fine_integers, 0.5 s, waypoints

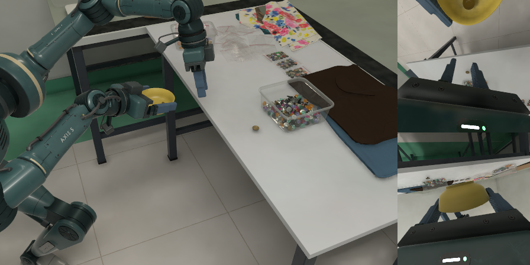R 450 310 125, 34 86 -38, -93 37 1, 98. L 556 363 147, 24 -11 -96, -27 95 -18, 36. Camera 863 -430 723, -28 71 -65, 93 37 0
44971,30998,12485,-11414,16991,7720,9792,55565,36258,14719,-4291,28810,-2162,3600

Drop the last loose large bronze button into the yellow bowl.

44972,31000,12488,-11404,16987,7719,8813,66027,41521,9976,-3297,26483,132,3600
